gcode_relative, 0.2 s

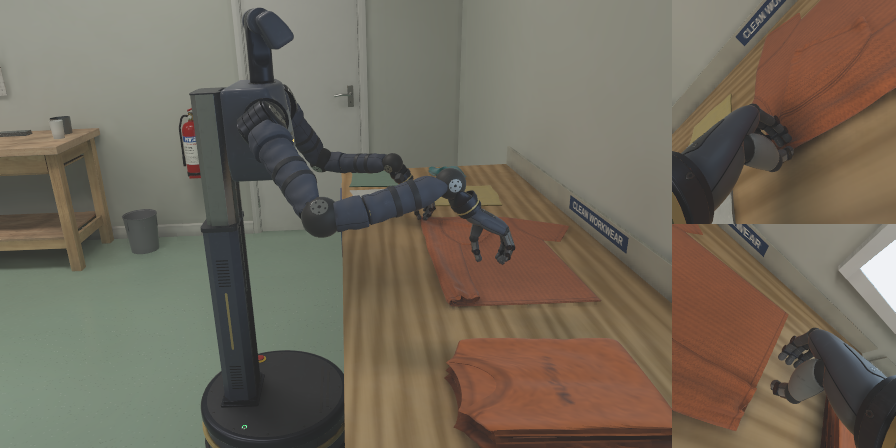R 630 -406 933, 0 0 -100, 100 -1 0, 34, tips 15 22 124, 21 71 125, 4 71 125, -12 72 122, -28 74 109. L 554 215 824, -1 0 -100, -100 5 1, 6, tips 16 -38 123, 21 -59 125, 4 -60 125, -12 -59 122, -28 -61 109. Base. Camera 277 -1661 1490, -2 94 -34, 100 0 -4

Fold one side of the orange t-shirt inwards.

T1 G91 G1 X0.0 Y0.0 Z0.0 A0.0 B0.0 C0.0 S34.0
T2 G91 G1 X-2.2 Y-0.4 Z-1.3 A0.0 B0.0 C0.0 S21.2
T2 M100 (thumb) -0.2 4.2 -0.4
T2 M100 (index) -0.3 -2.6 -0.9
T2 M100 (middle) 0.0 -3.4 -0.3
T2 M100 (ring) 0.0 -3.6 -0.1
T2 M100 (little) 1.0 -4.5 0.0
